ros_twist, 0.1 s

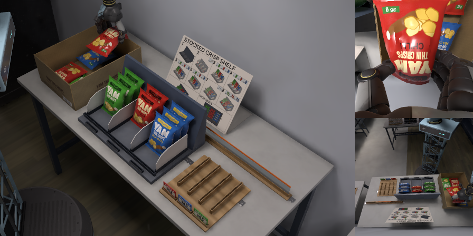R 533 584 183, 0 0 -100, -64 77 0, 76, tips 0 -51 176, 30 49 178, 0 49 178, -30 50 178. Base. Camera 553 -1256 1472, 11 69 -72, 99 -16 0

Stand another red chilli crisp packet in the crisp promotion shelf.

twist: {linear: {x: 0.010, y: -0.126, z: 0.089}, angular: {x: 0.11, y: -0.34, z: 0.71}}
gripper: {position: 0.074}
thumb: {thumb_x: 0.000, thumb_y: 0.000, thumb_z: 0.000}
index: {index_x: 0.000, index_y: 0.000, index_z: 0.000}
middle: {middle_x: 0.000, middle_y: 0.000, middle_z: 0.000}
ring: {ring_x: 0.000, ring_y: 0.000, ring_z: 0.000}
cmd_vel: {linear: {x: 0.000, y: 0.000}, angular: {z: 0.00}}
